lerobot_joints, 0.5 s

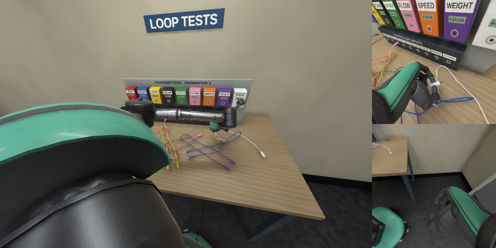R joints -14 48 43 108 84 -95 -4, 343 -434 178, -23 39 -89, 97 17 -17, 12, tips 17 28 106, 18 66 108, 6 43 74, -10 40 66, -21 39 60. L joints 57 60 -68 102 30 -88 145, 540 358 86, 46 -9 -89, 1 -99 10, 1, tips 18 -35 106, 20 -56 108, 7 -45 63, -10 -43 56, -22 -42 51. Torso joints 292. Base. Head 52 37. Camera 87 68 558, 45 63 -64, 78 -62 -6
{"right_j1.pos": -13.7, "right_j2.pos": 48.1, "right_j3.pos": 42.6, "right_j4.pos": 108.4, "right_j5.pos": 83.9, "right_j6.pos": -94.8, "right_j7.pos": -4.3, "right_grip.pos": 12, "right_thumb_x.pos": 17.5, "right_thumb_y.pos": 27.9, "right_thumb_z.pos": 106.3, "right_index_x.pos": 17.6, "right_index_y.pos": 66.1, "right_index_z.pos": 107.5, "right_middle_x.pos": 6.2, "right_middle_y.pos": 43.4, "right_middle_z.pos": 74.2, "right_ring_x.pos": -9.7, "right_ring_y.pos": 40.2, "right_ring_z.pos": 66.2, "right_little_x.pos": -21.2, "right_little_y.pos": 39.2, "right_little_z.pos": 59.9, "left_j1.pos": 56.5, "left_j2.pos": 59.6, "left_j3.pos": -68.4, "left_j4.pos": 102.2, "left_j5.pos": 30.1, "left_j6.pos": -88.2, "left_j7.pos": 145.0, "left_grip.pos": 1, "left_thumb_x.pos": 17.7, "left_thumb_y.pos": -34.6, "left_thumb_z.pos": 106.0, "left_index_x.pos": 19.5, "left_index_y.pos": -56.3, "left_index_z.pos": 107.8, "left_middle_x.pos": 6.5, "left_middle_y.pos": -44.8, "left_middle_z.pos": 62.6, "left_ring_x.pos": -9.9, "left_ring_y.pos": -43.0, "left_ring_z.pos": 55.7, "left_little_x.pos": -21.8, "left_little_y.pos": -41.8, "left_little_z.pos": 50.7, "t1.pos": 292.5, "forward.pos": 0.0, "left.pos": 0.0, "turn_left.pos": 0.0, "pan.pos": 51.6, "tilt.pos": 36.9}

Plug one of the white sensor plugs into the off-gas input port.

{"right_j1.pos": -13.7, "right_j2.pos": 48.1, "right_j3.pos": 42.6, "right_j4.pos": 108.3, "right_j5.pos": 83.9, "right_j6.pos": -94.8, "right_j7.pos": -4.3, "right_grip.pos": 13, "right_thumb_x.pos": 17.4, "right_thumb_y.pos": 28.3, "right_thumb_z.pos": 106.0, "right_index_x.pos": 17.5, "right_index_y.pos": 66.2, "right_index_z.pos": 107.6, "right_middle_x.pos": 6.1, "right_middle_y.pos": 43.4, "right_middle_z.pos": 74.2, "right_ring_x.pos": -9.7, "right_ring_y.pos": 40.2, "right_ring_z.pos": 66.3, "right_little_x.pos": -20.4, "right_little_y.pos": 38.7, "right_little_z.pos": 59.7, "left_j1.pos": 55.6, "left_j2.pos": 56.3, "left_j3.pos": -64.6, "left_j4.pos": 92.3, "left_j5.pos": 33.4, "left_j6.pos": -97.2, "left_j7.pos": 155.2, "left_grip.pos": 0, "left_thumb_x.pos": 18.7, "left_thumb_y.pos": -42.5, "left_thumb_z.pos": 102.9, "left_index_x.pos": 20.5, "left_index_y.pos": -48.5, "left_index_z.pos": 103.9, "left_middle_x.pos": 6.5, "left_middle_y.pos": -44.9, "left_middle_z.pos": 62.6, "left_ring_x.pos": -10.0, "left_ring_y.pos": -43.3, "left_ring_z.pos": 55.6, "left_little_x.pos": -21.4, "left_little_y.pos": -41.8, "left_little_z.pos": 50.7, "t1.pos": 292.5, "forward.pos": 0.1, "left.pos": 0.1, "turn_left.pos": 0.0, "pan.pos": 51.5, "tilt.pos": 36.9}
